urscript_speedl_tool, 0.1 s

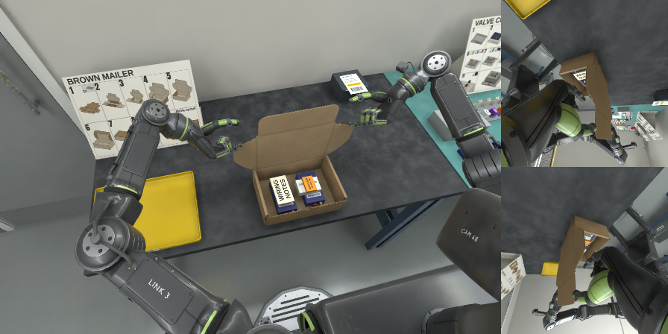R 289 572 556, -99 8 -9, 11 90 -42, 34, tips 15 13 124, 15 80 125, 6 44 75, -10 40 66, -22 39 60. L -45 575 477, 93 8 37, -9 -91 40, 33, tips 15 -14 125, 15 -80 125, 7 -44 74, -10 -40 66, -21 -39 60. Base. Camera 848, -1 84 54, 100 1 0

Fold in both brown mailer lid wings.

speedl(in_tool([0.002, 0.001, -0.004, 0.00, 0.00, 0.00]), a=5) # right
rq_move(166) # right
set_thumb([0.000, 0.000, 0.000]) # right
set_index([0.000, 0.000, 0.000]) # right
set_middle([0.000, 0.000, 0.000]) # right
set_ring([0.000, 0.000, 0.000]) # right
set_little([0.000, 0.000, 0.000]) # right
speedl(in_tool([0.001, 0.002, 0.016, 0.00, 0.00, 0.00]), a=5) # left
rq_move(166) # left
set_thumb([0.000, 0.000, 0.000]) # left
set_index([0.000, 0.000, 0.000]) # left
set_middle([0.000, 0.000, 0.000]) # left
set_ring([0.000, 0.000, 0.000]) # left
set_little([0.000, 0.000, 0.000]) # left
set_base([0.000, 0.000, 0.00])
